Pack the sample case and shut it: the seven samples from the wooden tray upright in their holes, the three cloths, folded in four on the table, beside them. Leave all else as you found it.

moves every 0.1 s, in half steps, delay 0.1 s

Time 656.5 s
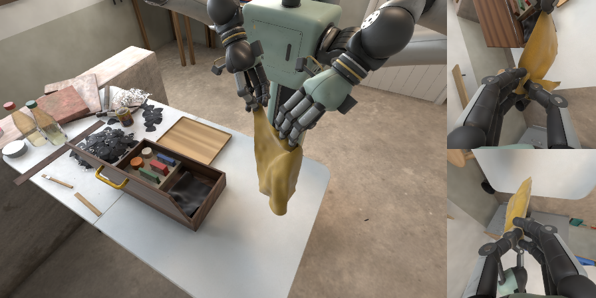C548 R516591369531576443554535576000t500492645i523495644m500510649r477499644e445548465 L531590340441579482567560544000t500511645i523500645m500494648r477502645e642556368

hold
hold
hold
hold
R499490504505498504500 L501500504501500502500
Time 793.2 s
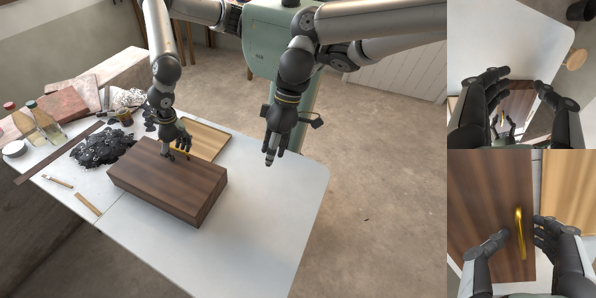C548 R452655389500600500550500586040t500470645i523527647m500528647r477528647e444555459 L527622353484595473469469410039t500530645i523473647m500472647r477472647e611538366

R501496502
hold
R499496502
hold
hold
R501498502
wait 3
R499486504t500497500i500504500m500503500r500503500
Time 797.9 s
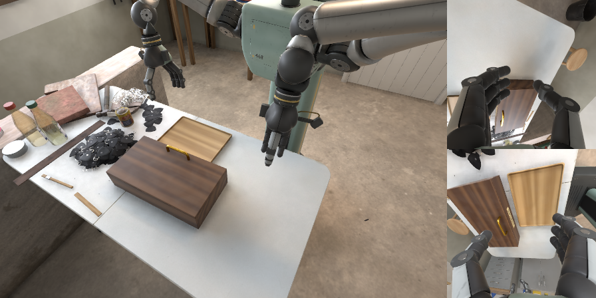C548 R444618431510597476558514580104t500438645i523560647m500560647r477560647e431549523 L527622353484595473469469410039t500530645i523473647m500472647r477472647e611538366

hold
hold
hold
hold
hold
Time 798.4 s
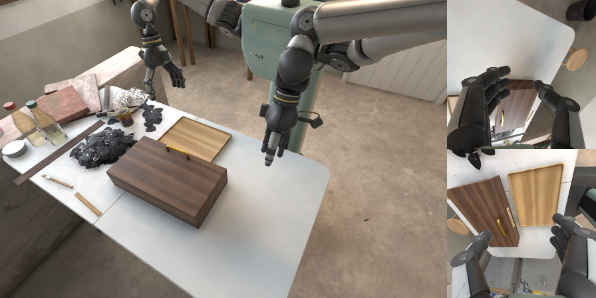C548 R444618431510597476558514580104t500438645i523560647m500560647r477560647e431549523 L527622353484595473469469410039t500530645i523473647m500472647r477472647e611538366

done
